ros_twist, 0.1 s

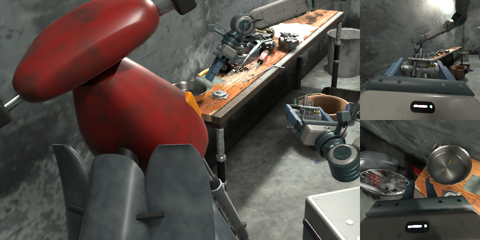R 493 -505 615, 60 11 -79, -9 -97 -21, 28. L 375 -23 680, 3 -98 20, -96 -9 -26, 87. Camera 939 1084 1264, -18 -88 -44, -97 23 -5

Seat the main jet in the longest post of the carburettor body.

right_twist: {linear: {x: 0.065, y: -0.164, z: -0.084}, angular: {x: -0.47, y: -0.25, z: -0.04}}
right_gripper: {position: 0.028}
left_twist: {linear: {x: -0.001, y: 0.000, z: 0.001}, angular: {x: 0.02, y: 0.58, z: -0.06}}
left_gripper: {position: 0.077}
